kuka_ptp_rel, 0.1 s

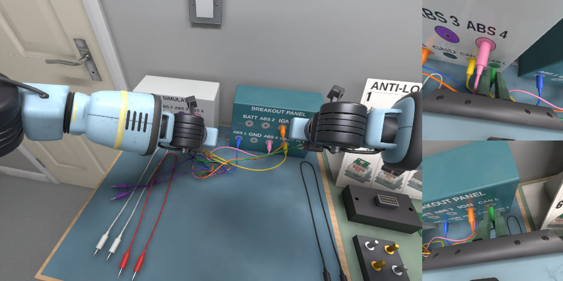R joints 120 49 -104 115 -136 73 88, 587 -249 132, 66 -13 -74, -19 -98 1, 11. L joints 122 13 -120 87 -132 50 89, 645 26 64, 66 -13 -74, -19 -98 0, 11. Torso joints 409. Base. Head 0 46. Camera 191 0 516, 70 0 -72, 0 -100 0

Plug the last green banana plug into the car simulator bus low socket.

R: PTP_REL {A1 -0.18, A2 -0.28, A3 0.13, A4 -1.43, A5 0.30, A6 -0.81, A7 -0.87}
R: GRIP(0.0)
L: PTP_REL {A1 -0.39, A2 -0.63, A3 0.10, A4 -2.13, A5 1.07, A6 -0.88, A7 -1.53}
L: GRIP(0.1)
SET_base({forward -0.3, left 0.1, turn_left 0.00})
